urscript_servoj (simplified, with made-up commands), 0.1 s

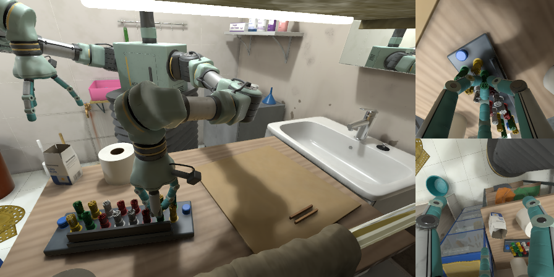R joints 105 25 -84 104 -116 123 128, 449 -81 202, 0 0 -100, 0 100 0, 142, tips 0 -82 147, 71 41 147, -71 41 147. L joints 79 52 -70 84 -142 125 19, 542 379 63, 0 0 -100, 84 55 0, 11, tips 0 13 146, 12 -7 146, -12 -7 146. Torso joints 262. Base. Camera 784 590 413, -81 -32 -48, -38 92 3
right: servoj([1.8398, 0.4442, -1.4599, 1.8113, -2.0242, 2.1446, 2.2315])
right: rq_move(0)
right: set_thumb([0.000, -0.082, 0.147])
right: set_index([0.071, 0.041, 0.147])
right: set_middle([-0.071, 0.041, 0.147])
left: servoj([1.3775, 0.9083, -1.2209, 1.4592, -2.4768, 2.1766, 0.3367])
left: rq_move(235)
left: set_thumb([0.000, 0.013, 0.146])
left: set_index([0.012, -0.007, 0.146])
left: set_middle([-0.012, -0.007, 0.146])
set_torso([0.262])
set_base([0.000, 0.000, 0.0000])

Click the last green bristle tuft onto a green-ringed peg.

right: servoj([1.8391, 0.4433, -1.4608, 1.8093, -2.0246, 2.1441, 2.2305])
left: servoj([1.3785, 0.9073, -1.2221, 1.4591, -2.4770, 2.1775, 0.3374])
left: rq_move(230)
left: set_thumb([0.000, 0.015, 0.145])
left: set_index([0.014, -0.008, 0.145])
left: set_middle([-0.014, -0.008, 0.145])
set_base([0.000, 0.000, 0.0001])
